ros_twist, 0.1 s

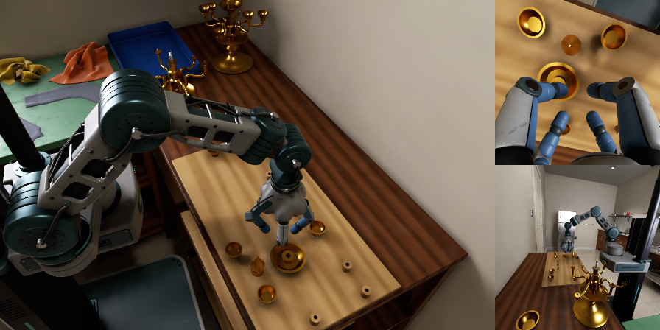R 470 -199 102, 0 0 -100, 38 93 0, 46, tips 0 -32 157, 32 0 157, 0 33 158, -32 0 157. Base. Camera 223 -656 853, 24 65 -72, 94 -35 -1

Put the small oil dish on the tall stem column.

twist: {linear: {x: 0.020, y: -0.107, z: -0.073}, angular: {x: 0.02, y: 0.03, z: -0.31}}
gripper: {position: 0.046}
thumb: {thumb_x: 0.000, thumb_y: 0.000, thumb_z: 0.000}
index: {index_x: 0.000, index_y: 0.000, index_z: 0.000}
middle: {middle_x: 0.000, middle_y: 0.000, middle_z: 0.000}
ring: {ring_x: 0.000, ring_y: 0.000, ring_z: 0.000}
cmd_vel: {linear: {x: 0.000, y: 0.000}, angular: {z: 0.00}}
